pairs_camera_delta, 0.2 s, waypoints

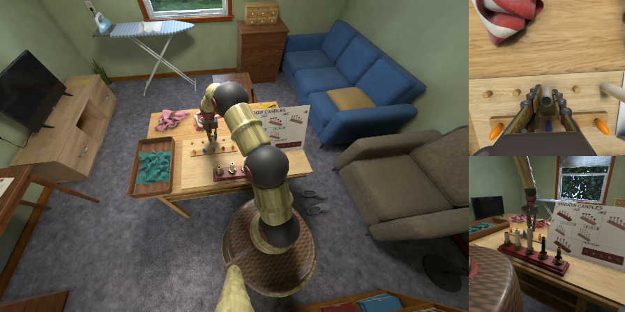R -151 -127 1094, 0 51 86, 99 -10 7, 23. Camera 925, 0 -52 -86

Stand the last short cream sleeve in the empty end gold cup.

position x=+0 y=-10 z=-17 rotation rx=-0.1 ry=-0.2 rz=-0.4 grip=-10
